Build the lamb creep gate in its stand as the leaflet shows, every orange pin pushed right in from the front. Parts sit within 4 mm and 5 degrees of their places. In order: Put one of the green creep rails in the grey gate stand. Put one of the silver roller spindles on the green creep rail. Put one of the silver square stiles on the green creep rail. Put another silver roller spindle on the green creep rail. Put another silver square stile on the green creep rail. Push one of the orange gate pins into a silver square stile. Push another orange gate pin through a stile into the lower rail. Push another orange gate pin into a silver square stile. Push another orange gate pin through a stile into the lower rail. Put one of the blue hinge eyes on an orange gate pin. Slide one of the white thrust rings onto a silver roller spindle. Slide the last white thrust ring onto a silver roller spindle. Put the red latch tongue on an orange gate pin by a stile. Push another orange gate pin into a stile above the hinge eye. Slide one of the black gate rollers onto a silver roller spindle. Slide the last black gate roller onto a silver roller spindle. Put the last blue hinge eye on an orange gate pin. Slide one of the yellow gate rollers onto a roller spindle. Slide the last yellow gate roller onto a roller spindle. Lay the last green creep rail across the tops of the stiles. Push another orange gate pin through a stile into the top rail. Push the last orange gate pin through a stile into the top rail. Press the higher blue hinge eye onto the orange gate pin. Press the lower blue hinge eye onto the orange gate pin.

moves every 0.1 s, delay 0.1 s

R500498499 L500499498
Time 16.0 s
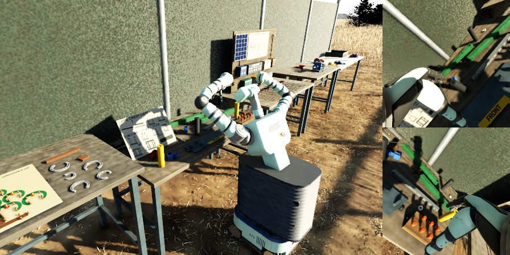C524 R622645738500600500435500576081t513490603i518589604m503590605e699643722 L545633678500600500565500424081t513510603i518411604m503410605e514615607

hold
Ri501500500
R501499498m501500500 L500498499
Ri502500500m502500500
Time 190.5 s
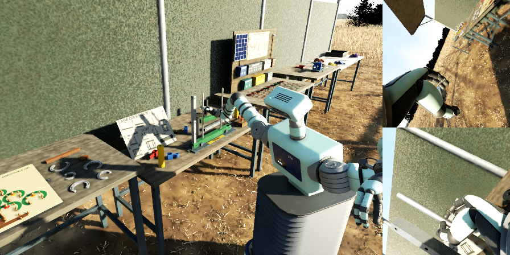C524 R517644663425463445441502580002t515528591i516546592m506538552e571613615 L595603352484588456585535539049t509491604i517430605m503430606e687605393

hold
R501498500
hold
Rt501507497i501492495 Lt504497501i502503500m502503500
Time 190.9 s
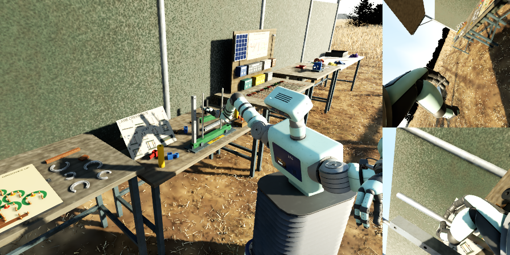C524 R517644663425463445441502580002t515528591i516546592m506538552e571614615 L595603351484588456585535539049t509491604i517430605m503430606e687605393

Rt500502499i500498499 Lt504493501i502502500m502503499
Rt500499500i500501500 Lt503499501i502500500m502501500
Rt500498500i500502500 Lt502497500i501502500m501502500
Rt500498500i500502500 Lt501501500m500501500
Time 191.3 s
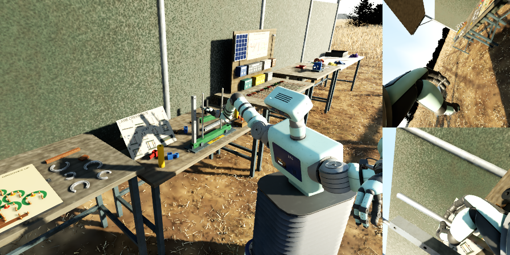C524 R517644663425463445441502580004t515526591i516548592m506538552e571614615 L595603351484588456585535539043t512487605i520432605m505432606e687605393

Rt500497500i500502500
Rt499494500i499508500m500499502 Lt500501500
Rt499493499i499510499m500498506
Rt499497499m500498506
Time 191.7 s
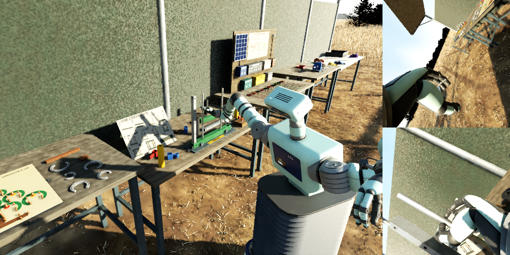C524 R517644663425463445441502580013t515521591i515555592m506537555e571614615 L595603351484588456585535539042t513488605i520434605m505433605e687605393

Ri499504500m500499506
R504500502m500500505
R513504509
R520508514
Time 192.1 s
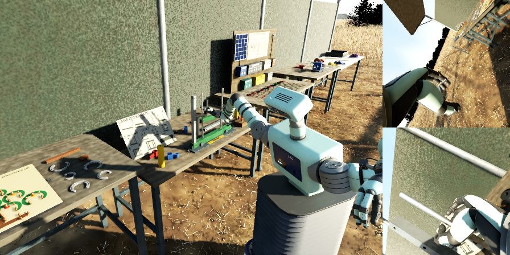C524 R519645665425463445441502580015t514520590i514559592m506536562e570616615 L595603351484588456585535539042t513488605i520434605m505433605e687605393

R522510514499501501500
R522509510497503502500
R518506498492506503500
R514503487488508505500
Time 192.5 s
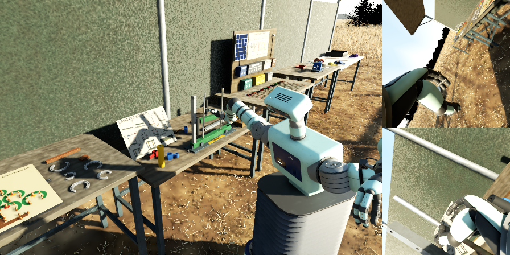C524 R528650668423458452445506583015t514520590i514559592m506536562e568620616 L595603352484588456585535539042t513488605i520434605m505433605e687605393

R510501481486509506500e506478496
R506502479486509506500
R503503478486508505500
R501503479485508506500
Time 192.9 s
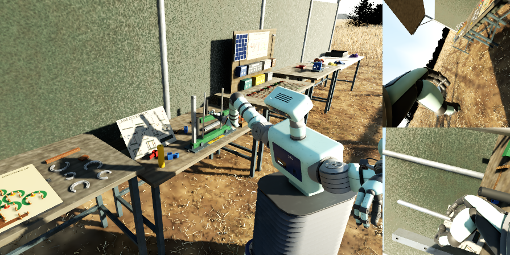C524 R530651660422443473456520588015t514520590i514559592m506536562e571611614 L595603351484588456585535539042t513488605i520434605m505433605e687605393

R499502480485508507500
R498502480485508507500
R497502481485508507500
R495502481485507507500
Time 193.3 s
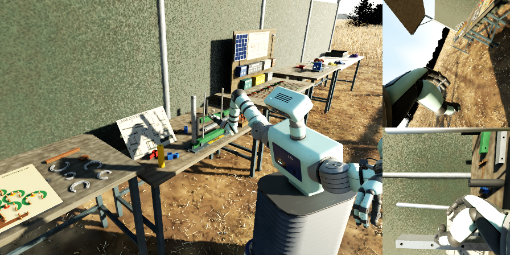C524 R529652652427431499465536586015t514520590i514559592m506536562e573606612 L595603351484588456585535539042t513488605i520434605m505433605e687605393

R494502481485506507500
R493501482485506508500
R492501482485506508500
R491501482484506508500
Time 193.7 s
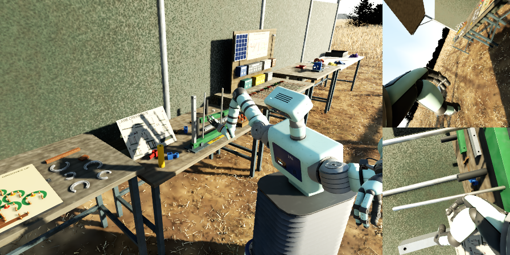C524 R526653645437426523468552579015t514520590i514559592m506536562e575604612 L595603351484588456585535539042t513488605i520434605m505433605e687605393

R490501482484506508500
R490500483485506508500
R489500483485505508500
R489499483484504508500
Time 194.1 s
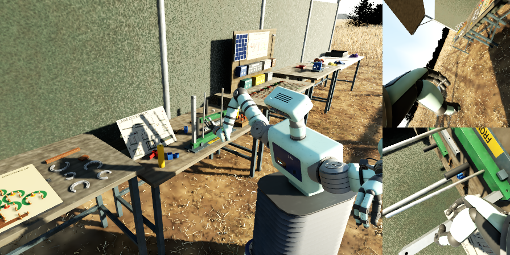C524 R521654638450427546467565568015t514520590i514559592m506536562e575605612 L595603351484588456585535539042t513488605i520434605m505433605e687605393

R489498483484504508500
R491498486486504507500
R495498493492502504500
R499499498
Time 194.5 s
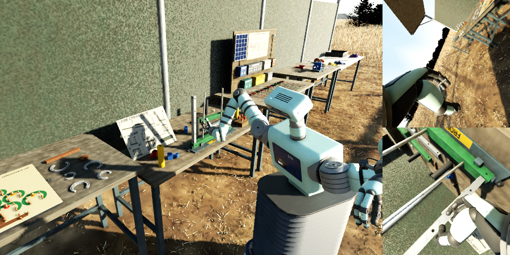C524 R517654633460433563464574556015t514520590i514559592m506536562e575606613 L595603351484588456585535539042t513488605i520434605m505433605e687605393

hold
hold
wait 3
R500499501
hold
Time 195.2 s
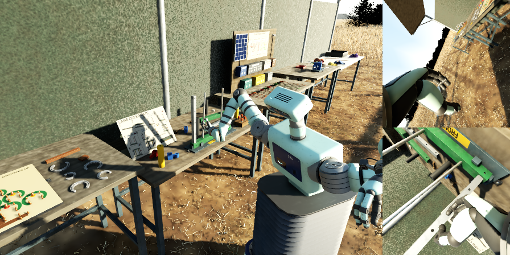C524 R517654633460433562463574556015t514520590i514559592m506536562e575606613 L595603351484588456585535539042t513488605i520434605m505433605e687605393

hold
R496498493493502504500
R491497486486503508500
R490496484484503508500
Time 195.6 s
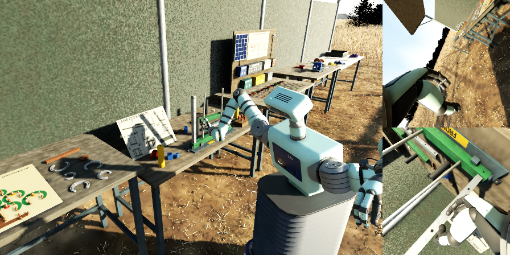C524 R516655631464436568461577551015t514520590i514559592m506536562e574607613 L595603351484588456585535539042t513488605i520434605m505433605e687605393

R490495484484503508500
R491494485483503508500
R491494486483503508500
R492493486483502508500
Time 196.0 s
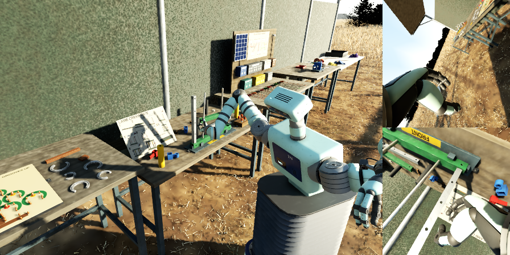C524 R511653625475452584453582533015t514520590i514559592m506536562e574608613 L595603351484588456585535539042t513488605i520434605m505433605e687605393

R493493486483502508500
R494492486483502507500
R494492487483501507500
R495491487483501507500
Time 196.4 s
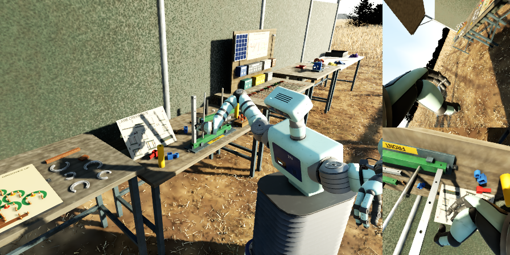C524 R508652619482473595444582513015t514520590i514559592m506536562e576607613 L595603351484588456585535539042t513488605i520434605m505433605e687605393

R496490487483501507500
R498489487483501506500
R499488488483500506500e510502503
R500487488482500506500
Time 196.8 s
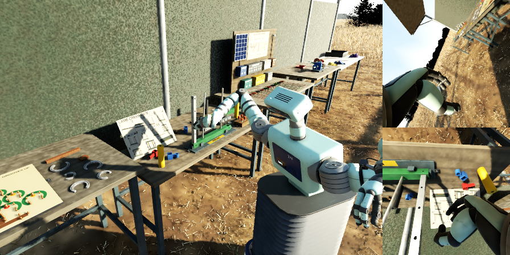C524 R506648613486497599436576493015t514520590i514559592m506536562e580607614 L595603351484588456585535539042t513488605i520434605m505433605e687605393

R501487489482500505500
R503486489482500505500
R504485489482500505500
R505485489482500504500
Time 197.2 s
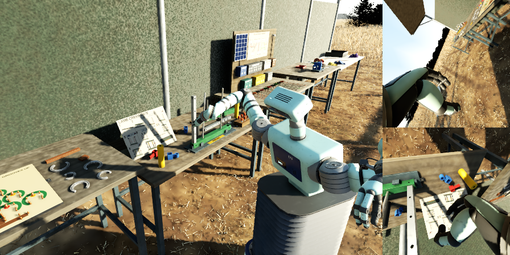C524 R506644607485524596429565473015t514520590i514559592m506536562e586607615 L595603351484588456585535539042t513488605i520434606m505433605e687605393

R507485490482499503500
R508484491482499503500
R510483491482499503500e515506503
R511482490481499502500e515508504
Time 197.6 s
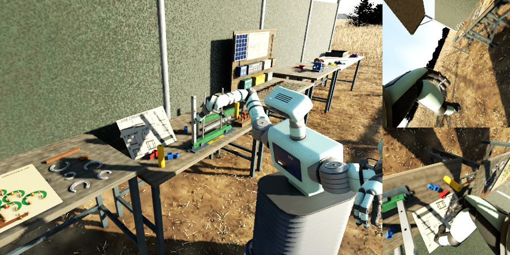C524 R509638602482548586426551456015t514520590i514559592m506536562e594608616 L595603351484588456585535539042t513488605i520434605m505433605e687605393

R512482491482499502500
R510485493486499501500
R508489495490499500500
R505494498494500500500
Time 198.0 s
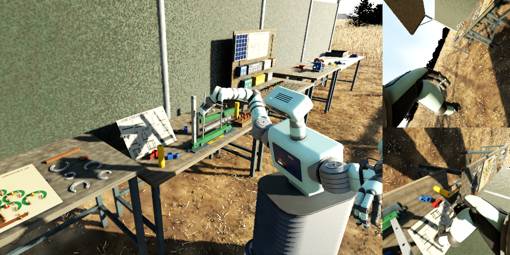C524 R513632598479567571426537443015t514520590i514559592m506536562e599610617 L595603351484588456585535539042t513488605i520434605m505433605e687605393

hold
hold
hold
hold
B499496498
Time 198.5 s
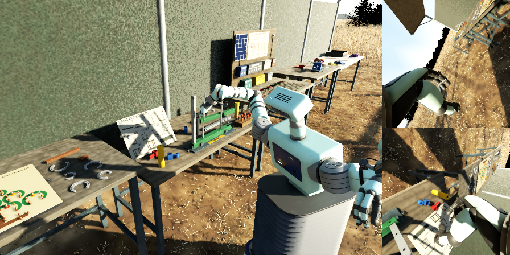C524 R513632597479569569426535442015t514520590i514559592m506536562e599610617 L595603351484588456585535539042t513488605i520434605m505433605e687605393

B496486493
B493473485
B489460478
B487451473
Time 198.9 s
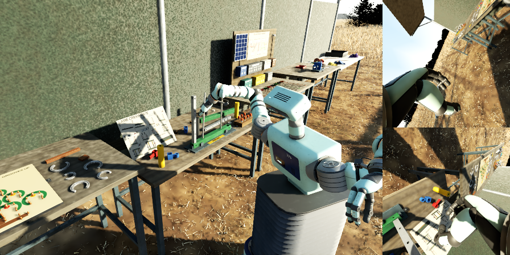C524 R516631608481569570424535445015t514520590i514559592m506536562e604610630 L590604360482589457586535536042t513488605i520434605m505433605e681604402

B485446471
B485446471
B486450473
B488458477
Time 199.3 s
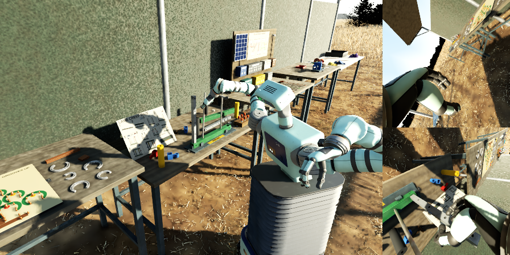C524 R525632646487570571420534452015t514520590i514559592m506536562e614610657 L576602392478588458589535528042t513488605i520434605m505433605e671605423

B492470483
R501496496 B496484490
hold
B500499500
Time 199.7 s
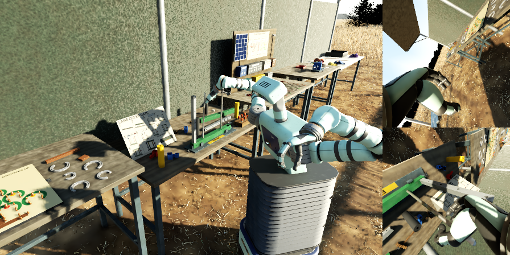C524 R530632663491570571417534455015t514520590i514559592m506536562e618610667 L570602407477588459590535524042t513488605i520434605m505433605e668605431

B500499500
B499498499
B499496498
B499494497
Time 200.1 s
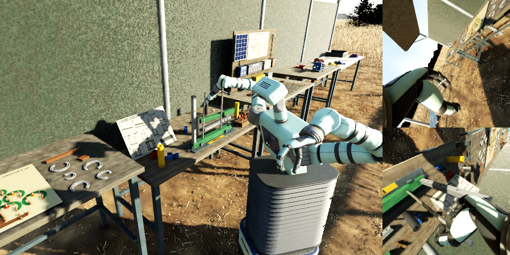C524 R531631662491569572417535456015t514520590i514559592m506536562e619610668 L570603406476588460590535524042t513488605i520434605m505433605e668605432

B499494497
B498494497
B498493496
B498492496
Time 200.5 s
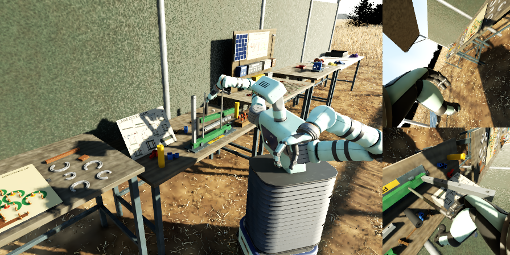C524 R532632667491569572417535456015t514520590i514559592m506536562e620610671 L569603410476588460591535523042t513488605i520434605m505433605e666605435

B498492496
B498491495
B498491494
B497490495
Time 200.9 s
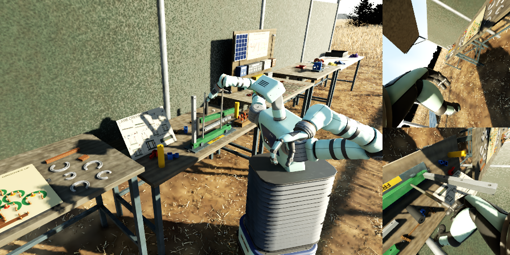C524 R534632672492569572416535458015t514520590i514559592m506536562e622610675 L567603415475588460591535522042t513488605i520434605m505433605e665605439

B497490495
B497490494
B498490494
B498490495
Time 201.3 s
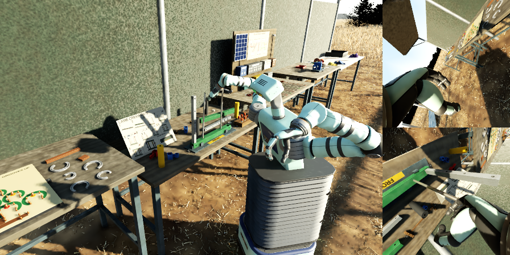C524 R537632679494569572416535459015t514520590i514559592m506536562e625610680 L565603421475588460591535520042t513488605i520434605m505433605e664605443

B497490495
B497490495
B498491495
B498491495
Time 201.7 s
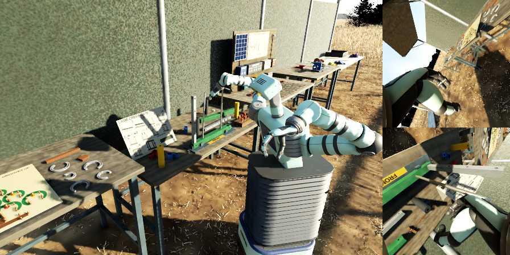C524 R539632685495569572415535460015t514520590i514559592m506536562e627610685 L564603427474588461592535519042t513488605i520434605m505433605e662605447

B498492495
B498492496
B498493496
B498494496
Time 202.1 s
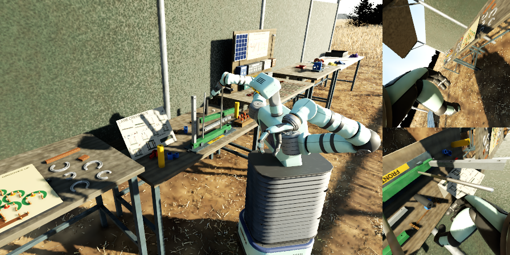C524 R541632690496569572414535462015t514520590i514559592m506536562e630610689 L562603432474588461592535518042t513488605i520434605m505433605e661605450

B499495497
B499495498
B499496498
B499497498
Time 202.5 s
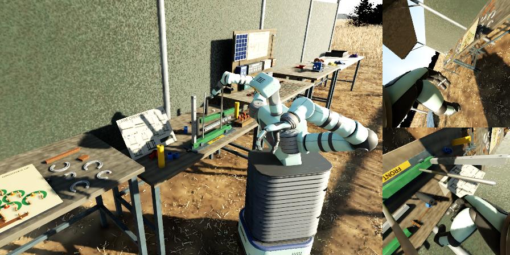C524 R543632693496569572414535462015t514520590i514559592m506536562e631610691 L561603435473588461592535517042t513488605i520434605m505433605e661605452

hold
hold
hold
B500499500
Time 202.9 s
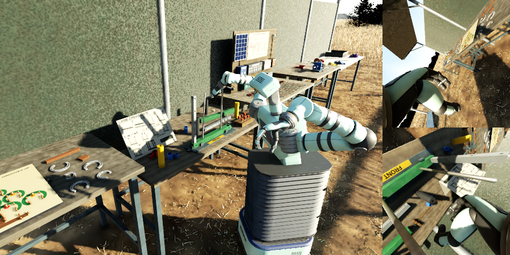C524 R543632694497569572414535463015t514520590i514559592m506536562e631610691 L561603436473588461592535517042t513488605i520434605m505433605e660605453

hold
B500499499
B500498499
B499498499
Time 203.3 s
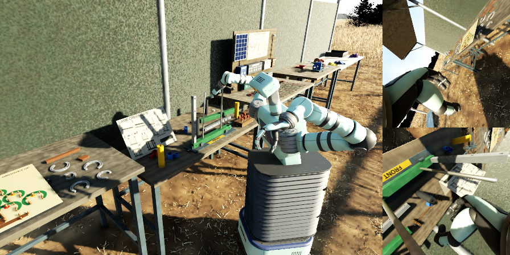C524 R544632695497569572414535463015t514520590i514559592m506536562e632610692 L561603436473588462592535516042t513488605i520434605m505433605e660605453

B499498499
B499498499
B499497499
B499497498
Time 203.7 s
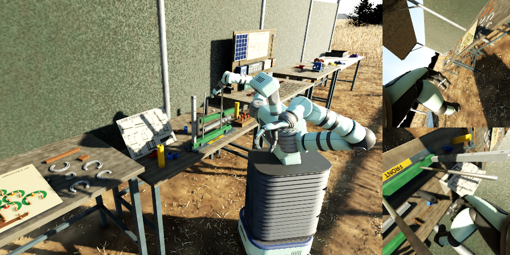C524 R544632696497569572414535463015t514520590i514559592m506536562e632610693 L561603437473588462592535516042t513488605i520434605m505433605e660605454

B500497498
B500496498
B499496498
B499496498
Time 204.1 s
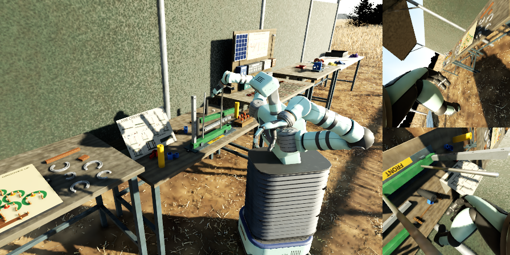C524 R545632698497569572414535464015t514520590i514559592m506536562e633610695 L560603439473588462592535516042t513488605i520434605m505433605e660605456

B499496498
B499495497
B499495497
B498495498
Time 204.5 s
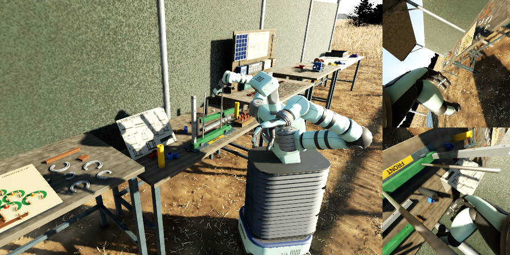C524 R547631701498569572413535464015t514520590i514559592m506536562e634610697 L559603442472588462592535515042t513488605i520434605m505433605e659605458

B498496498
B499495497
B499495497
B499495497
